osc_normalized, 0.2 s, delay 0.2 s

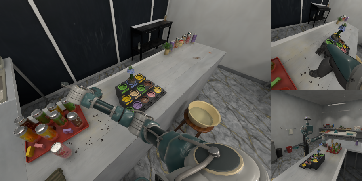R 643 3 185, 24 17 -96, 59 -80 0, 70, tips 15 5 124, 23 89 126, 6 89 125, -10 40 66, -22 39 60. Base. Head -28 46. Camera 126 -40 718, 61 -32 -72, -47 -88 0

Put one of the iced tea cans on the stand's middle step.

[-0.042, 0.244, -0.018, -0.110, 0.093, 0.185, -0.45, 0.000, 0.000, 0.000, 0.000, 0.000, 0.000, 0.000, 0.000, 0.000, 0.000, 0.000, 0.000, 0.000, 0.000, 0.000, 0.000, 0.000, 0.000, 0.000, 0.000]
